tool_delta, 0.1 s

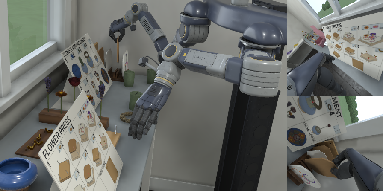R -99 501 2057, 4 86 51, -100 4 0, 0, tips 15 38 124, 24 52 125, 7 53 125, -10 41 57, -22 41 52. L 47 518 1050, -1 100 1, 59 0 81, 96, tips 15 12 123, 21 -106 124, 4 -106 125, -13 -107 122, -28 -104 102. Base. Camera 730, 3 37 93, 100 -9 0

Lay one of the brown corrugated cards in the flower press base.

R496500460490494485500t502511496i498494498m500496498r500500500l500500499 L500500500500500500500 B500500500
